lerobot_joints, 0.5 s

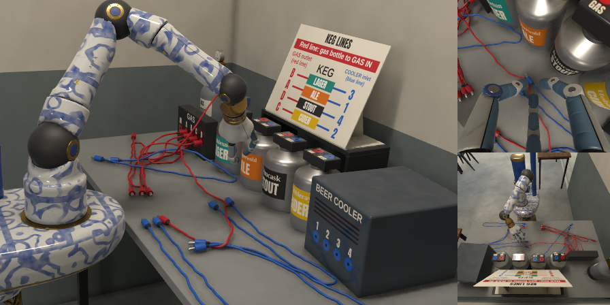R joints -41 36 -64 110 76 63 18, 568 46 936, 37 41 -83, 29 -90 -32, 23, tips 0 -19 147, 17 9 147, -17 9 147. Torso joints 465. Base. Camera -212 -1285 1478, 46 82 -33, 88 -47 6
{"j1.pos": -40.9, "j2.pos": 35.6, "j3.pos": -64.0, "j4.pos": 110.4, "j5.pos": 76.0, "j6.pos": 63.5, "j7.pos": 17.8, "grip.pos": 16, "thumb_x.pos": 0.0, "thumb_y.pos": -19.1, "thumb_z.pos": 146.6, "index_x.pos": 17.0, "index_y.pos": 9.3, "index_z.pos": 146.5, "middle_x.pos": -17.1, "middle_y.pos": 9.4, "middle_z.pos": 146.6, "t1.pos": 465.1, "forward.pos": 0.0, "left.pos": 0.0, "turn_left.pos": 0.0}

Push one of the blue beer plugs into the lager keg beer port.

{"j1.pos": -31.6, "j2.pos": 43.7, "j3.pos": -54.8, "j4.pos": 96.7, "j5.pos": 65.0, "j6.pos": 71.6, "j7.pos": -23.6, "grip.pos": 16, "thumb_x.pos": 0.0, "thumb_y.pos": -19.5, "thumb_z.pos": 146.4, "index_x.pos": 17.3, "index_y.pos": 9.8, "index_z.pos": 146.1, "middle_x.pos": -17.3, "middle_y.pos": 9.6, "middle_z.pos": 147.0, "t1.pos": 466.0, "forward.pos": 0.0, "left.pos": -0.1, "turn_left.pos": 0.0}
